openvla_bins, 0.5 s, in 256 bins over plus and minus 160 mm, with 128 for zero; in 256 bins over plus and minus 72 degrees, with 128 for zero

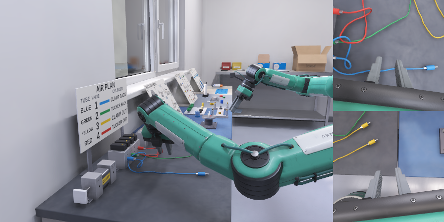R 329 -9 1305, -50 84 21, 6 -21 98, 28. L -5 145 959, 20 71 67, 94 6 -33, 28. Camera 430, -1 -98 -21

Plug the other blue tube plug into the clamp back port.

128 128 128 128 128 128 64 161 131 121 130 197 142 64
